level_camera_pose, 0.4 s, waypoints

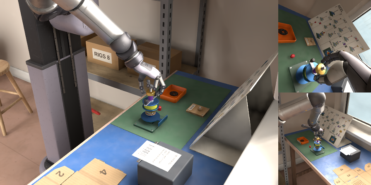R 33 521 892, -1 100 -1, 98 0 -19, 38, tips 13 14 105, 20 64 105, 5 64 105, -9 35 51. Base. Camera 652, -1 51 86, 100 1 0
R508630473499600499598500481038t500500500i500500500m500500500r500500500 B500500500

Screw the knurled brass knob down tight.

R508630473500600500564500577037i500501500r501499505
